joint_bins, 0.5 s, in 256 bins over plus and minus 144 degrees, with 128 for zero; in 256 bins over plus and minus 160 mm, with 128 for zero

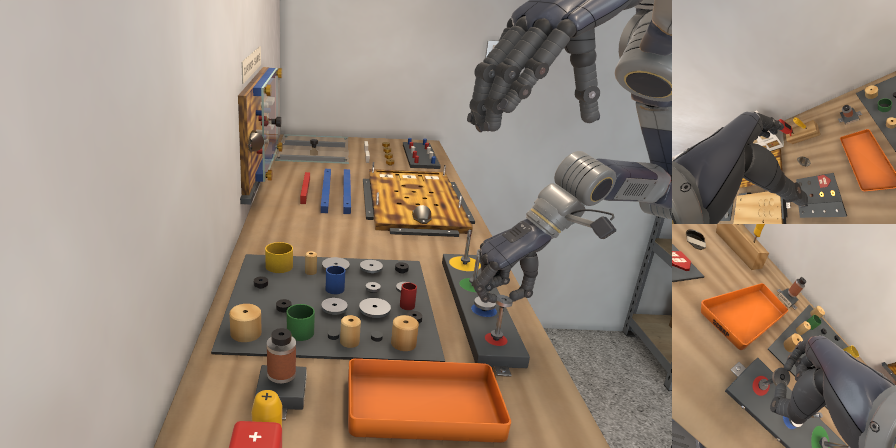R joints -4 -21 -16 122 -19 -66 22, 349 -126 89, 1 0 -100, 100 -4 1, 12, tips 18 27 107, 17 65 108, 6 45 63, -10 43 56, -22 42 51. L joints -59 93 53 97 -75 -97 -33, 506 106 461, 0 0 -100, -100 0 0, 96, tips 15 12 123, 21 -106 124, 4 -106 125, -13 -107 122, -28 -104 102. Torso joints 736. Base. Camera 821 569 574, -24 -88 -41, -97 24 4

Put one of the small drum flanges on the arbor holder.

128 126 129 123 127 135 129 0 128 128 128 128 128 128 128 128 128 128 128 128 128 128 128 128 128 128 128 128 128 128 255 128 128 128 128 128 128 128 128 128 128 128 128 128 128 128 128 128 128 128
